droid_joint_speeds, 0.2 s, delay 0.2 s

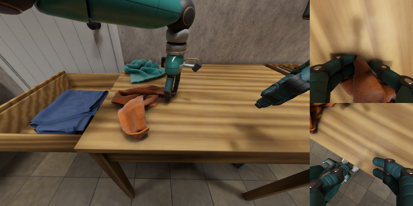R joints 44 63 -31 127 79 -86 114, 379 -183 932, 13 31 -94, 63 -76 -16, 40, tips 0 -29 145, 12 28 146, -12 28 147. L joints 81 16 -70 54 75 -82 39, 534 2 816, 0 0 -100, -97 24 0, 28, tips 0 25 145, 12 -20 146, -12 -20 146. Torso joints 485. Base. Head 9 40. Camera 192 13 1050, 76 11 -64, 15 -99 0

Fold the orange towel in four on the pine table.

[0.00, 0.00, 0.00, 0.00, 0.00, 0.00, 0.00, 0.68, 0.000, 0.000, 0.000, 0.000, 0.000, 0.000, 0.000, 0.000, 0.000, 0.00, 0.00, 0.00, -0.01, 0.00, 0.00, 0.00, 0.95, 0.000, -0.005, 0.001, 0.000, 0.011, 0.000, 0.000, 0.011, 0.000, 0.000, 0.000, 0.000, 0.00, 0.00, 0.00]
